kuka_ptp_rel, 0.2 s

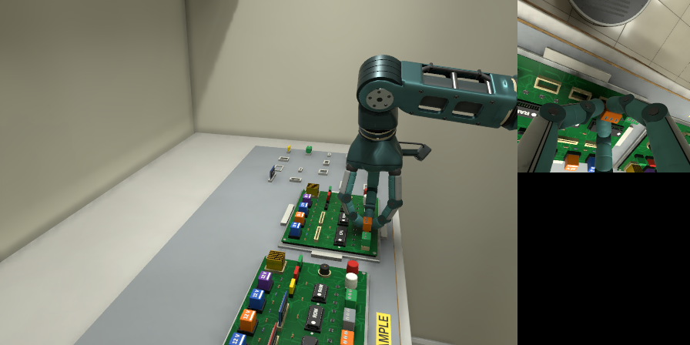R joints 10 2 95 -29 -101 -87, 375 -78 49, 4 19 -98, 31 93 19, 8, tips 0 -9 150, 11 6 151, -13 8 151. Torso joints 826. Base. Camera 560 524 388, 1 -92 -38, -100 -1 0

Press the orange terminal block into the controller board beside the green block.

PTP_REL {A1 0.15, A2 -0.04, A3 -0.17, A4 0.01, A5 0.28, A6 -0.02}
GRIP(0.0)
